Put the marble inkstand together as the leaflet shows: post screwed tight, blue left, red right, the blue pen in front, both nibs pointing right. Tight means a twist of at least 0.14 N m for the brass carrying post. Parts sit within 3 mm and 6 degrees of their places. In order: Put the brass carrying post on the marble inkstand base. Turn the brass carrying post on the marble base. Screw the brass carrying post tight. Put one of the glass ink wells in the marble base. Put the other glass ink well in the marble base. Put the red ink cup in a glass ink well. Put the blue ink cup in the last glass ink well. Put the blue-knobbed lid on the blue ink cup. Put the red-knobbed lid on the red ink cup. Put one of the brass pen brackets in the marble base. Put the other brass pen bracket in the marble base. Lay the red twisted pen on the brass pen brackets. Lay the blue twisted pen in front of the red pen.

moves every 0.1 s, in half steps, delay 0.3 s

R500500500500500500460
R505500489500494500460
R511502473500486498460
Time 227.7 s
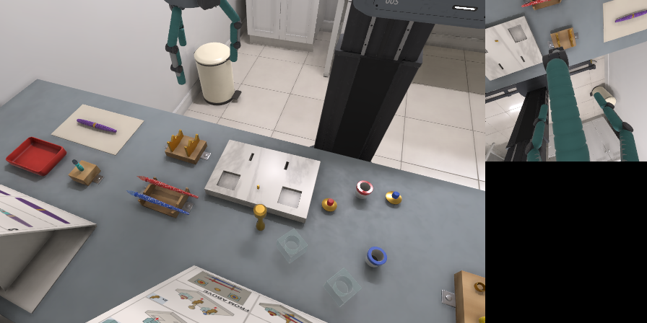C553 R475583380492599507401493490128e518470398

R519506453500476498460
R523510441500468498460
R526512434500464496460
R526516434500464496461
R526520434500464498500
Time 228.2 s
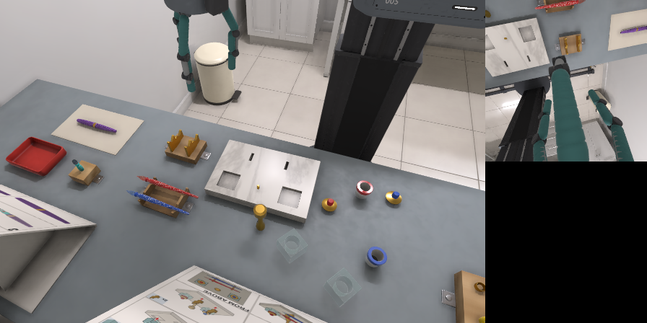C553 R479584371493600506404494474095e519471393

R525522437500464498500
R525524437498464496500
R525526437498466496500
R525528439500464498500
R525528439500464498500
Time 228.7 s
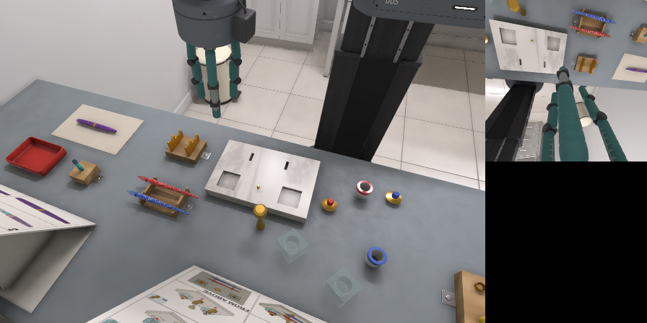C553 R486589353494600503418497443056e520475381

R525528439498466496500
R525530439498464496500
R523532441500464498500
R525532441500464498500
R523534441498464498500
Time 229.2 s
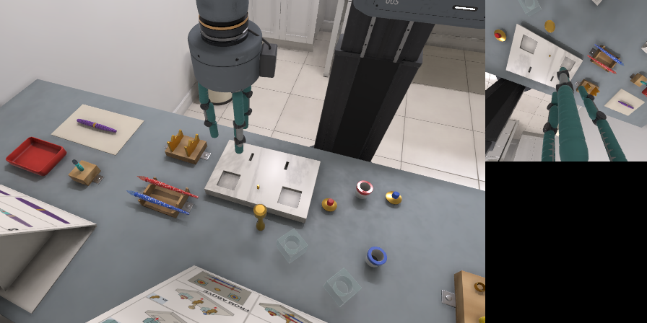C553 R493597337497600501442499418056e520481368

R523534441498464498500
R521534443500466496500
R524534445500466496500
R520530449498470498500
R515524460498476500500
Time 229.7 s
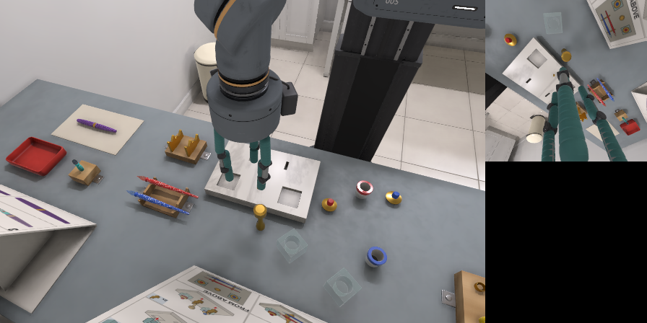C553 R500607321499600501473501404056e522491355

R509514477498484500500
R503506490
hold
hold
R500502502500500500488
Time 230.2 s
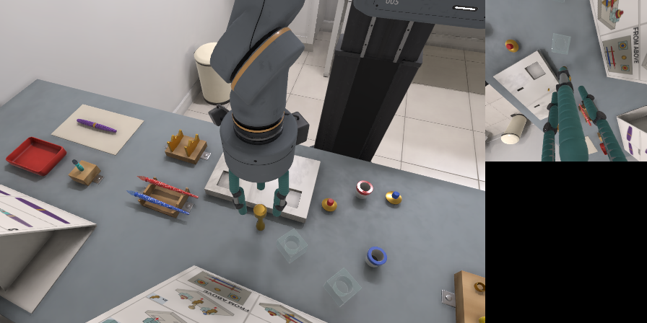C553 R504612312500600501492501400056e524497348

R500518502
R500536500
R500542498
R500536500
R500528502
R500520502500500500466
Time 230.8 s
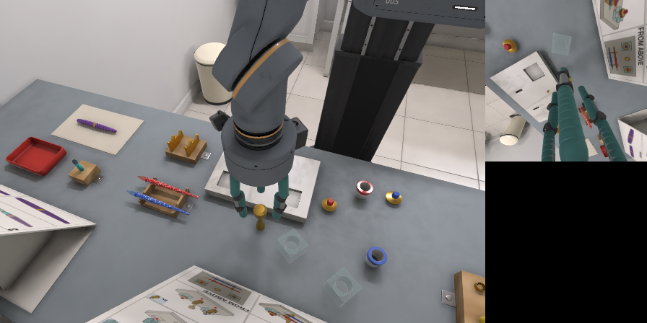C553 R504618312500600501492501400056e523501347

R500512500
hold
hold
hold
hold
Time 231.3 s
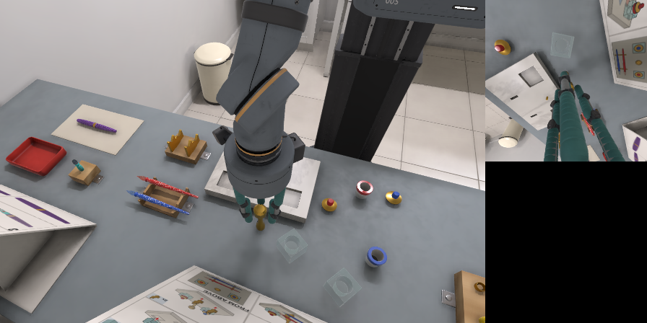C553 R504623312500600501492501400029e522505345

R500480504500496500500
R499460510500490500500
R500450532500480500500
R501450554500472500500
R498460571500468498500
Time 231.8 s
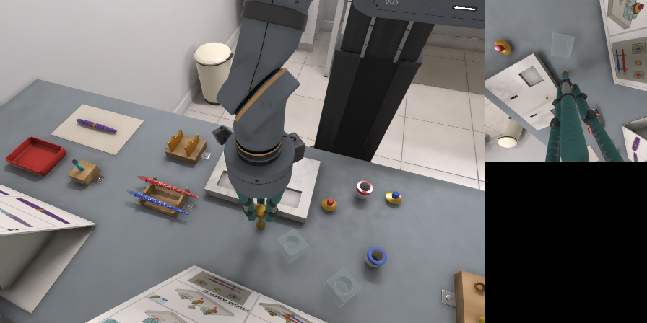C553 R504621312500600501494501400025e522501347

R499476575502470498500
R499496563502476498500
R501508542502482500500
R501508522502490500500
hold
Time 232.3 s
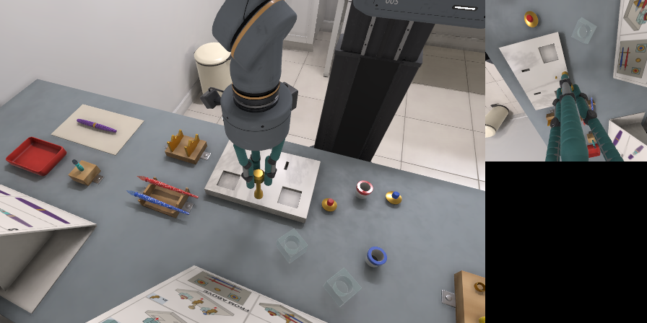C553 R503611328500600500520500402024e521490360

hold
hold
R500504500
R500510502
R500512502
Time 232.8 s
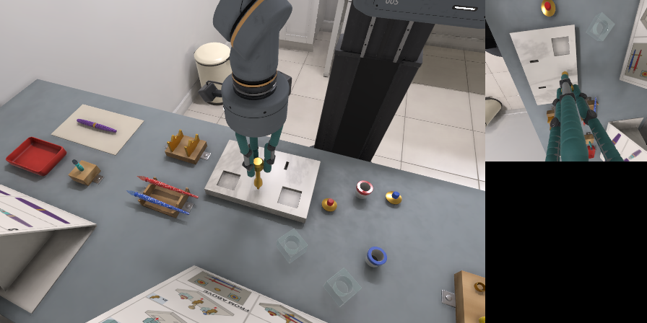C553 R503612333500600501526501404024e520490361

R500514500
R500514500
R500512500
R500506500
hold
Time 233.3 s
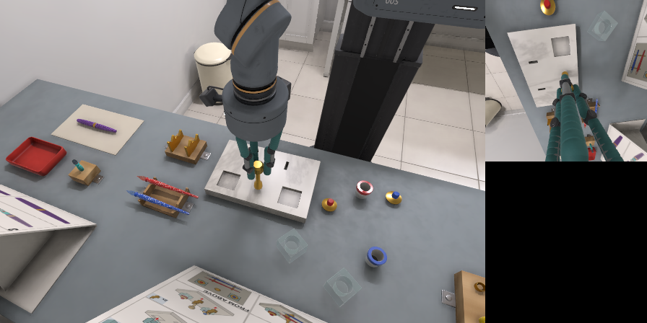C553 R503616333500600501526501404024e520492359

hold
R502502502500544500500
R502502502500588500500
R500502502500604500500
R500502502500606500500e498502498
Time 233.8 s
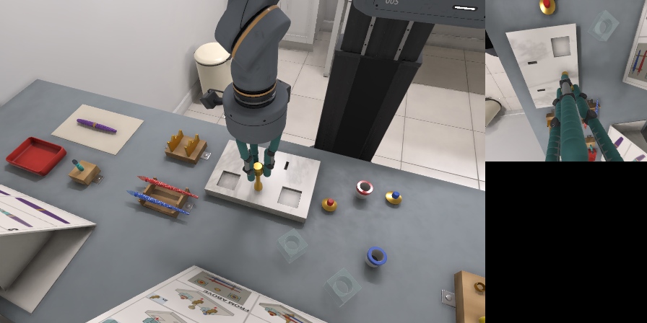C553 R503616333500600501513500401024e519493359

R500502502500606500500
R500502502500606502500
R502502502500604502500
R500502502500606500500
R500502502500606500500
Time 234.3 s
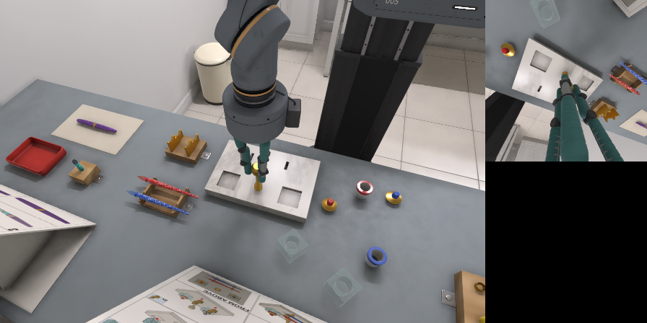C553 R503617333500600500425500434024e519492358

R500502502500606500500
R500502502500606500500
R502502502500606500500
R502502502500606500500
R500502502500604500500e500500500
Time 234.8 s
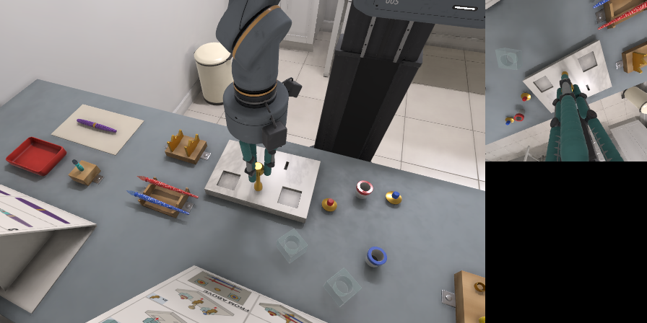C553 R503617333500600500404500528024e519491356

R500502502500604500500
R500502502500604500500
R502502502500606500500
R502502502500606500500
R502502502500604500500
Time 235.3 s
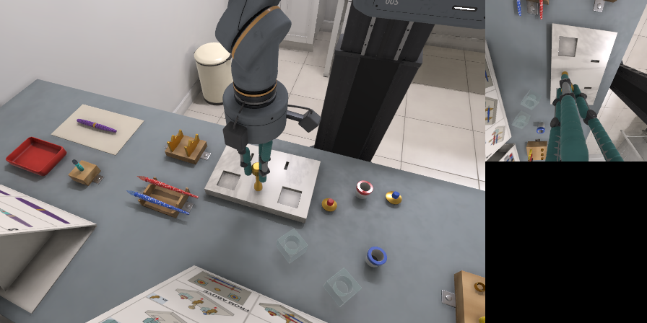C553 R503617333500600500471500596024e519491355

R502502502500606500500
R502500502500606500500
R502500502500606500500
R502500502500606500500
R502500502500606500500
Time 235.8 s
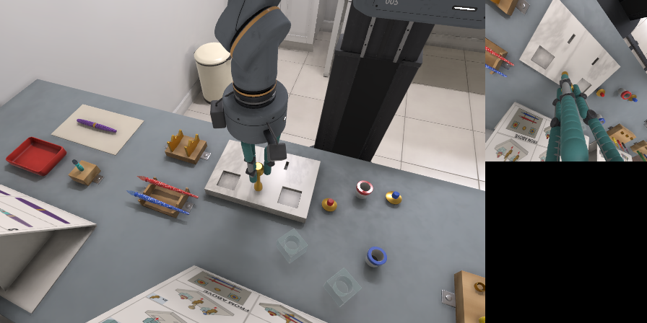C553 R503617333500600500565500576024e520490353

R502500502502606500500
R502500502502604500500
R502500502500606500500
R502500502502598500500
R502500502502560500500
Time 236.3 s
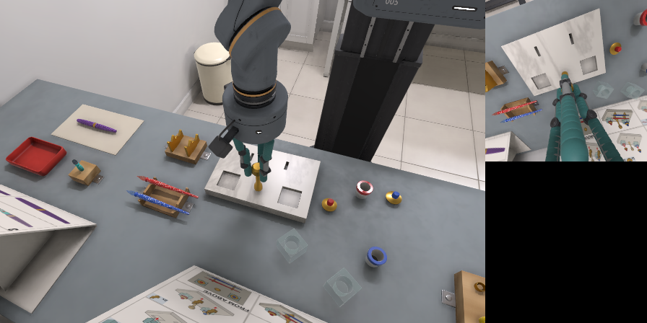C553 R503617333500600500599500487024e521490352

R502500502500520500500
hold
hold
R502502502502498500510
hold
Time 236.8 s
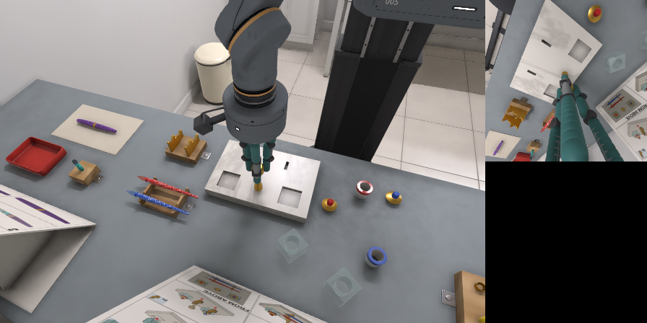C553 R503617333500600500582500443024e521490351

hold
hold
R498498498500492500500
R498498498500456500500e493498507
R500500500500418500500
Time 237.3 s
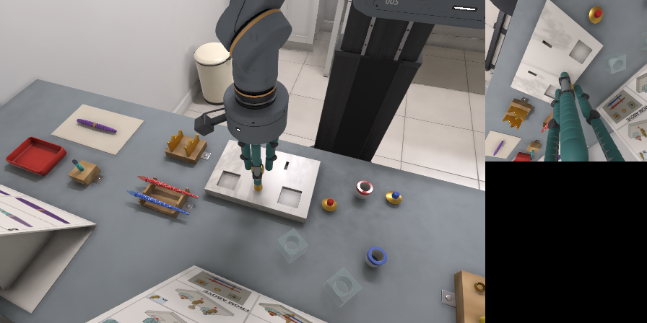C553 R504617333500600501582500443035e521490351

R500502502500400500500
R500500500500394498500
R502500498500396498500
R500500500498396498500
R498500502498396498500
